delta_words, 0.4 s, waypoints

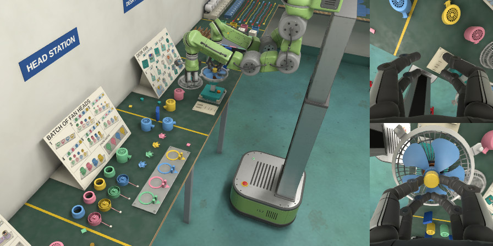R 208 1008 1728, 4 100 0, -98 4 19, 22, tips 18 -18 146, 18 19 146, -18 4 146, -18 -7 146. L 58 977 1513, 0 100 0, -13 0 99, 39, tips 18 28 146, 18 -27 147, -18 -28 146, -18 28 147. Base. Camera 1197, 2 64 77, 100 -3 0

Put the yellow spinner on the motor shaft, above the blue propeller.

R right 2 down 2 cw 7 open 3t500498500i500501500m500502500r500498500 L right 0 tipaway 0 open 1t500500501i500501500m500500500r500500499
